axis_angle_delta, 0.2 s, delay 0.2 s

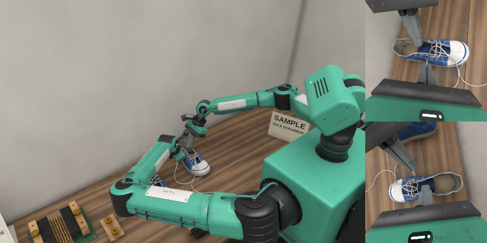R 718 -11 101, 1 44 -90, 100 -1 1, 0. L 687 61 94, 28 -50 -82, -94 2 -33, 1. Base. Camera -200 650 1073, 67 -46 -59, -58 -81 -3

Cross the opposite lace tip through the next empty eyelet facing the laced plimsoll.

right position: 0.0 0.0 0.0; gripper: 0.0
left position: 0.3 -0.9 -0.6; rotation: 0.93 -0.38 -0.03 1.0; gripper: 0.0
base: 0.0 0.0 0.0
